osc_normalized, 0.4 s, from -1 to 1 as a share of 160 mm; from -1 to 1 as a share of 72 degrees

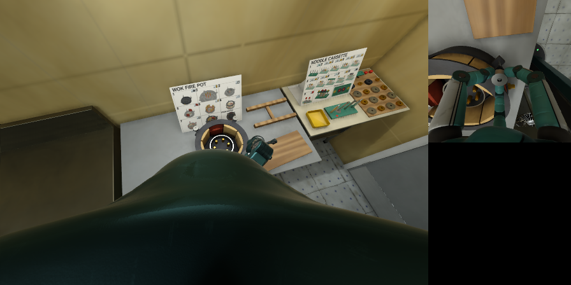R 364 -206 130, -1 1 -100, -97 25 1, 21, tips 0 -19 151, 16 9 151, -17 10 152. Base. Camera 91 -2 911, 41 -1 -91, -2 -100 0

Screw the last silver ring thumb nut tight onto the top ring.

[0.005, -0.001, 0.004, 0.003, 0.003, 0.234, 0.66, 0.000, -0.177, 0.103, 0.217, 0.124, 0.166, -0.220, 0.132, 0.169, 0.000, 0.000, 0.000]
